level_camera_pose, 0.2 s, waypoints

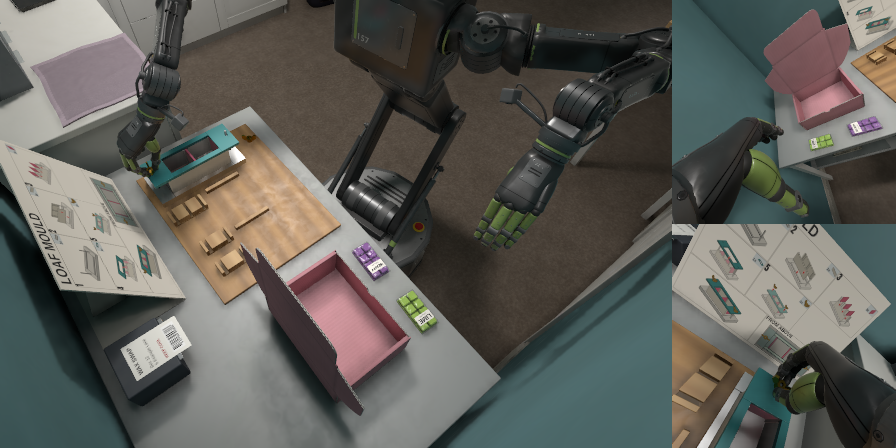R -425 837 670, 0 100 0, -78 0 -63, 7, tips 15 36 124, 23 58 125, 7 59 125, -10 43 56, -22 42 51. L 310 653 430, 0 100 0, 63 0 78, 96, tips 15 12 123, 21 -106 124, 4 -106 125, -13 -107 122, -28 -104 102. Base. Camera 942, 2 85 53, 100 -3 0
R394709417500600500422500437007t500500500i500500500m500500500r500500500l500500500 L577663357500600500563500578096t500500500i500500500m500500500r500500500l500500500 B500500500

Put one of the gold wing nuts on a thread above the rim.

R394709417500600500422500437006t500499500i500501500m500501500l501499501
